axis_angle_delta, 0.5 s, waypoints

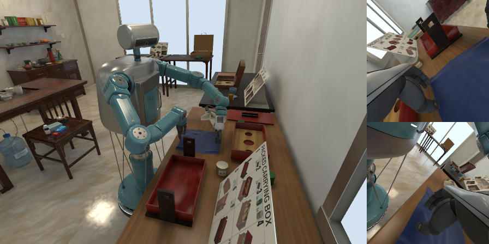R 340 -56 54, -1 0 -100, -3 100 0, 44, tips 15 17 124, 21 76 125, 4 77 125. L 558 -51 55, 0 0 -100, -14 99 0, 45, tips 15 -17 125, 21 -76 125, 4 -77 126. Base. Camera 627 -995 664, -25 85 -47, 96 27 -3

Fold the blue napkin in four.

right position: 0.2 3.6 -1.9; rotation: 0.00 0.00 1.00 1.0; gripper: 4.4; thumb: 0.0 0.0 0.0; index: 0.0 0.0 0.0; middle: 0.0 0.0 0.0
left position: -0.2 4.0 -1.9; rotation: -0.02 0.01 -1.00 5.5; gripper: 4.4; thumb: 0.0 0.1 0.0; index: 0.0 0.0 0.0; middle: 0.0 0.0 -0.1
base: 0.0 0.0 0.0
